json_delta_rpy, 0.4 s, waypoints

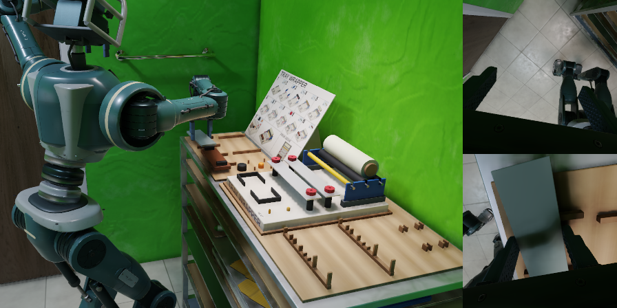R 544 36 33, 0 0 -100, 91 -41 0, 57. L 357 412 328, 0 0 -100, 0 -100 0, 110. Base. Camera -660 -1153 640, 70 60 -37, 66 -75 3

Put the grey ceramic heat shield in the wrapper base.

{"right": {"position": {"x": -1.8, "y": -4.7, "z": 15.0}, "rotation": {"roll": -0.1, "pitch": 0.4, "yaw": -0.6}, "grip": 0.42}, "left": {"position": {"x": -0.2, "y": 0.2, "z": 0.2}}, "base": {"forward": 0.1, "left": 0.3, "turn_left": 0.0}}
